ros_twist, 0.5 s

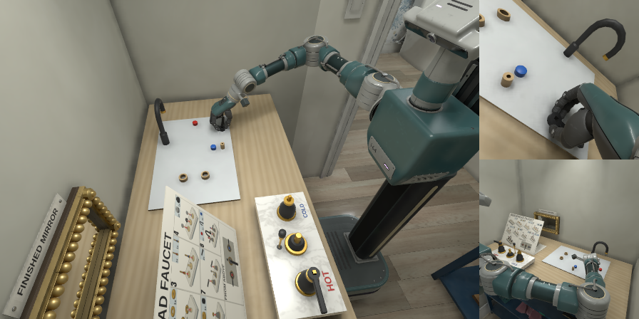R 555 -379 24, 1 1 -100, 100 5 1, 17, tips 15 30 124, 24 63 125, 6 61 125, -9 40 61, -20 39 55. Base. Camera 566 456 717, -7 -67 -74, -99 12 -2

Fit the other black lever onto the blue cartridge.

twist: {linear: {x: -0.006, y: 0.019, z: 0.031}, angular: {x: -0.01, y: 0.00, z: 0.01}}
gripper: {position: 0.003}
thumb: {thumb_x: 0.000, thumb_y: 0.000, thumb_z: 0.000}
index: {index_x: 0.000, index_y: 0.000, index_z: 0.000}
middle: {middle_x: 0.000, middle_y: 0.000, middle_z: 0.000}
ring: {ring_x: -0.001, ring_y: 0.001, ring_z: -0.008}
little: {little_x: -0.001, little_y: 0.000, little_z: -0.003}
cmd_vel: {linear: {x: 0.000, y: 0.000}, angular: {z: 0.000}}
